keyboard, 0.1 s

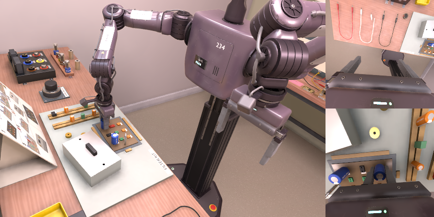R -163 747 846, 0 100 0, -57 0 82, 29. L 235 360 398, 0 100 0, -66 0 75, 110. Base. Camera 789, 8 59 80, 99 -14 0

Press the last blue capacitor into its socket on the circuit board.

R> f1 x28
